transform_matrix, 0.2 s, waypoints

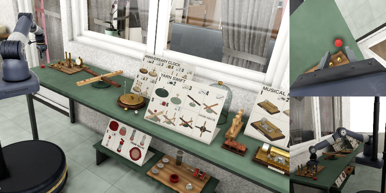R 390 564 818, 0 -1 -100, 0 100 -1, 50. Base. Camera -241 -1583 1529, 58 69 -44, 78 -62 6
matrix: -1.000 0.002 0.004 0.390 0.002 1.000 -0.006 0.564 -0.004 -0.006 -1.000 0.818; gripper: 0.050
base: 0.000 0.000 0.000

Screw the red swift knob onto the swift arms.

matrix: -1.000 0.011 0.004 0.389 0.011 1.000 -0.006 0.565 -0.004 -0.006 -1.000 0.812
